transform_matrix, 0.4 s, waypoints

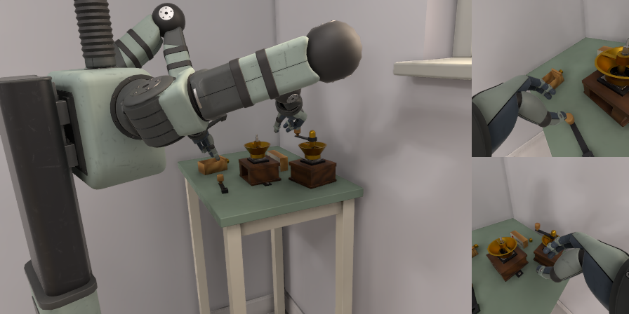R 504 -65 204, 2 64 -76, 100 -4 -1, 25, tips 13 21 104, 20 58 105, 5 58 105, -8 34 55. L 425 167 101, 40 -14 -91, -36 -93 -1, 38, tips 12 -14 104, 19 -65 105, 5 -65 105, -8 -34 55. Base. Camera -209 -808 429, 57 77 -28, 79 -61 -7
right matrix: 0.032 0.999 0.016 0.504 0.763 -0.035 0.645 -0.065 0.645 -0.008 -0.764 0.204; gripper: 0.025; thumb: 0.013 0.021 0.104; index: 0.020 0.058 0.105; middle: 0.005 0.058 0.105; ring: -0.008 0.034 0.055
left matrix: 0.844 -0.357 0.399 0.425 -0.329 -0.934 -0.140 0.167 0.423 -0.013 -0.906 0.101; gripper: 0.038; thumb: 0.012 -0.014 0.104; index: 0.019 -0.065 0.105; middle: 0.005 -0.065 0.105; ring: -0.008 -0.034 0.055
base: 0.000 0.000 0.000

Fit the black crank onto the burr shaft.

right matrix: 0.032 0.999 0.016 0.504 0.764 -0.035 0.645 -0.065 0.645 -0.008 -0.764 0.204; middle: 0.005 0.057 0.105; ring: -0.008 0.033 0.055
left matrix: 0.890 -0.192 0.414 0.411 -0.177 -0.981 -0.075 0.163 0.421 -0.006 -0.907 0.071; thumb: 0.012 -0.013 0.104
